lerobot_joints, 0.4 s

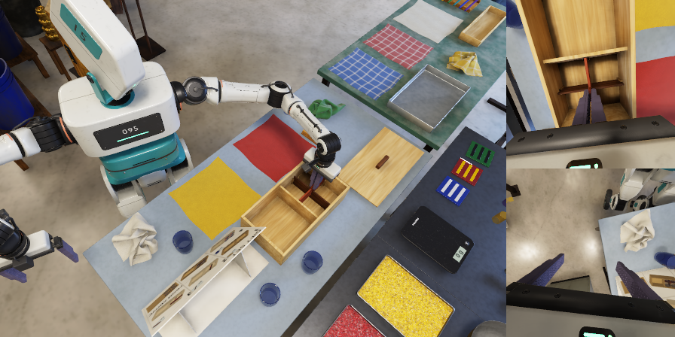R joints 126 64 -111 105 -72 97 -140, 419 -336 244, 0 0 -100, 0 100 0, 128. L joints 48 74 -38 79 77 -99 -71, 432 561 105, 1 0 -100, -94 -35 -1, 5. Torso joints 369. Base. Camera 899 41 1211, -48 25 -84, 42 91 4
{"right_j1.pos": 125.7, "right_j2.pos": 63.7, "right_j3.pos": -110.6, "right_j4.pos": 105.1, "right_j5.pos": -72.2, "right_j6.pos": 97.5, "right_j7.pos": -140.2, "right_grip.pos": 100, "left_j1.pos": 48.3, "left_j2.pos": 73.8, "left_j3.pos": -37.8, "left_j4.pos": 78.9, "left_j5.pos": 76.9, "left_j6.pos": -98.9, "left_j7.pos": -70.8, "left_grip.pos": 4, "t1.pos": 369.1, "forward.pos": 0.0, "left.pos": 0.0, "turn_left.pos": 0.0}

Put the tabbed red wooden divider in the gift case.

{"right_j1.pos": 125.7, "right_j2.pos": 63.7, "right_j3.pos": -110.6, "right_j4.pos": 105.1, "right_j5.pos": -72.2, "right_j6.pos": 97.5, "right_j7.pos": -140.2, "right_grip.pos": 100, "left_j1.pos": 47.8, "left_j2.pos": 73.7, "left_j3.pos": -37.9, "left_j4.pos": 78.7, "left_j5.pos": 76.8, "left_j6.pos": -98.2, "left_j7.pos": -70.9, "left_grip.pos": 0, "t1.pos": 369.1, "forward.pos": -0.2, "left.pos": 0.0, "turn_left.pos": 0.0}
